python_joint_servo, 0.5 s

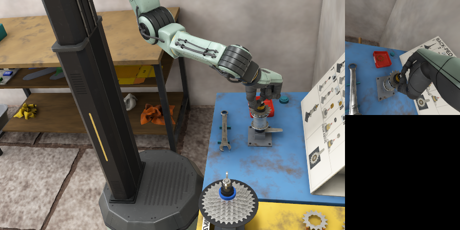R joints 43 23 72 39 -94 -87, 548 -259 964, 3 3 -100, 69 73 4, 2, tips 19 39 128, 25 67 130, 8 53 78, -13 49 70. Torso joints 839. Base. Camera 490 -1179 1679, -20 76 -62, 98 14 -14
arm.servo_j([0.755, 0.404, 1.260, 0.684, -1.642, -1.510])
arm.gripper.move(0.002)
arm.move_thumb(0.019, 0.039, 0.128)
arm.move_index(0.025, 0.067, 0.130)
arm.move_middle(0.008, 0.053, 0.078)
arm.move_ring(-0.013, 0.049, 0.070)
torso.move(0.839)
base.move(0.000, 0.000, 0.000)

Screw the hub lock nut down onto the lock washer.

arm.servo_j([0.716, 0.153, 1.616, 0.481, -1.263, -0.786])
arm.gripper.move(0.000)
arm.move_thumb(0.026, 0.059, 0.117)
arm.move_index(0.028, 0.049, 0.119)
arm.move_middle(0.008, 0.054, 0.076)
arm.move_ring(-0.013, 0.052, 0.068)
base.move(0.000, 0.000, -0.001)
